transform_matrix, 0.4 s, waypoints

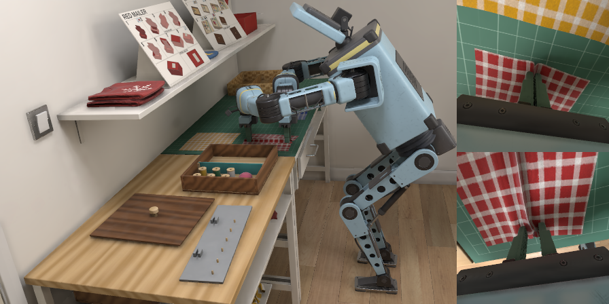R 379 136 17, 0 1 -100, 0 -100 -1, 21. L 559 129 13, 0 0 -100, 0 -100 0, 2. Base. Camera -50 2012 749, 33 -87 -37, -94 -31 -11
right matrix: 1.000 -0.003 0.005 0.379 -0.003 -1.000 0.006 0.136 0.005 -0.006 -1.000 0.017; gripper: 0.021
left matrix: 1.000 -0.001 0.000 0.559 -0.001 -1.000 -0.004 0.129 0.000 0.004 -1.000 0.013; gripper: 0.002
base: 0.000 0.000 0.000

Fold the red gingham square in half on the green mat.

right matrix: 1.000 0.002 0.005 0.379 0.002 -1.000 0.005 0.143 0.005 -0.005 -1.000 0.017; gripper: 0.030
left matrix: 1.000 -0.006 0.006 0.559 -0.006 -1.000 -0.009 0.130 0.006 0.009 -1.000 0.011
